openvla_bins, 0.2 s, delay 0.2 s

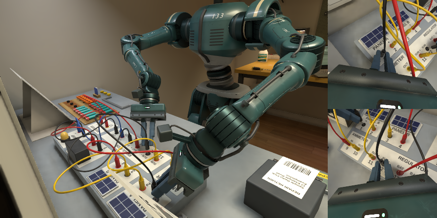R -52 104 594, -2 96 -29, -99 2 13, 12. L -11 177 420, -60 70 40, 15 -39 91, 12. Base. Camera 397, -7 -92 -39

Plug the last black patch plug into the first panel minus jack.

128 129 129 128 128 128 1 128 129 129 128 128 128 0 128 128 128
